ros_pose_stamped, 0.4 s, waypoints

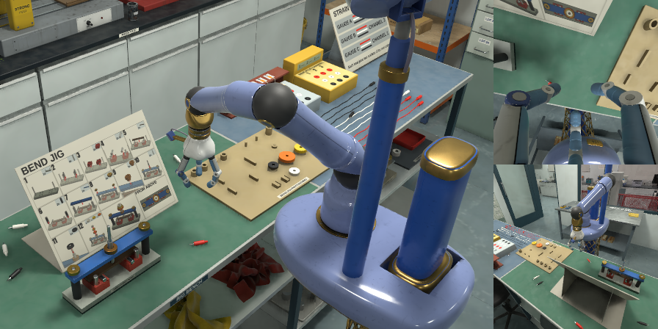R 447 165 158, 0 0 -100, -27 -96 0, 54, tips 0 -35 147, 30 18 146, -30 17 146. Base. Camera -542 1180 1218, 51 -63 -58, -75 -66 5
pose: {position: {x: 0.4472, y: 0.1646, z: 0.1584}, orientation: {x: -0.991, y: 0.137, z: 0.002, w: 0.002}}
gripper: {position: 0.0536}
thumb: {thumb_x: 0.0000, thumb_y: -0.0348, thumb_z: 0.1465}
index: {index_x: 0.0303, index_y: 0.0176, index_z: 0.1463}
middle: {middle_x: -0.0301, middle_y: 0.0171, middle_z: 0.1464}
base: {forward: 0.0000, left: 0.0000, turn_left: 0.000}

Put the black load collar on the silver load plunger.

pose: {position: {x: 0.4481, y: 0.0251, z: 0.1213}, orientation: {x: -0.987, y: 0.162, z: 0.000, w: -0.003}}
gripper: {position: 0.0537}
thumb: {thumb_x: 0.0000, thumb_y: -0.0347, thumb_z: 0.1464}
index: {index_x: 0.0303, index_y: 0.0177, index_z: 0.1463}
middle: {middle_x: -0.0302, middle_y: 0.0171, middle_z: 0.1463}
